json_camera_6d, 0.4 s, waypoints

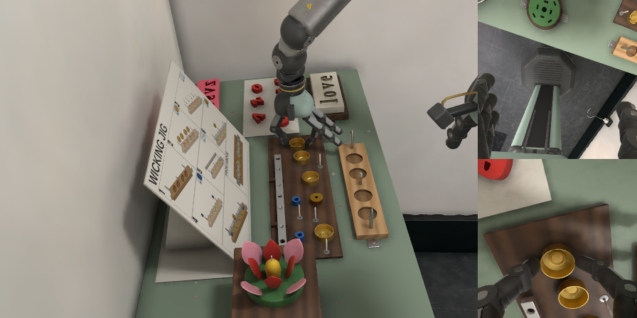R 144 -46 1247, 14 77 62, 97 1 -23, 37, tips 0 -28 145, 23 102 129, 0 27 147, -23 102 129. L 321 17 654, 12 77 63, -22 -60 77, 126, tips 0 76 145, 23 -74 147, 0 -74 147, -23 -74 147. Base. Camera 800, -12 -77 -63
{"right": {"position": [0.144, -0.046, 1.247], "rotation": [0.181, -0.638, 0.749, 0.973, 0.007, -0.230], "gripper": 0.037, "thumb": [0.000, -0.028, 0.145], "index": [0.023, 0.102, 0.129], "middle": [0.000, 0.027, 0.147], "ring": [-0.023, 0.102, 0.129]}, "left": {"position": [0.321, 0.017, 0.654], "rotation": [-0.969, 0.229, -0.092, -0.215, -0.600, 0.770], "gripper": 0.126, "thumb": [0.000, 0.076, 0.145], "index": [0.023, -0.074, 0.147], "middle": [0.000, -0.074, 0.147], "ring": [-0.023, -0.074, 0.147]}, "base": [0.000, 0.000, 0.000]}

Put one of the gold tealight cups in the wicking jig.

{"right": {"position": [0.143, -0.050, 1.244], "rotation": [0.181, -0.638, 0.749, 0.973, 0.007, -0.230], "gripper": 0.019, "thumb": [0.000, -0.020, 0.143], "index": [0.023, 0.099, 0.132], "middle": [0.000, 0.015, 0.143], "ring": [-0.023, 0.099, 0.132]}, "left": {"position": [0.321, 0.017, 0.654], "rotation": [-0.969, 0.229, -0.092, -0.215, -0.601, 0.770], "gripper": 0.126, "thumb": [0.000, 0.076, 0.145], "index": [0.023, -0.074, 0.147], "middle": [0.000, -0.074, 0.147], "ring": [-0.023, -0.074, 0.147]}, "base": [0.000, 0.000, 0.000]}
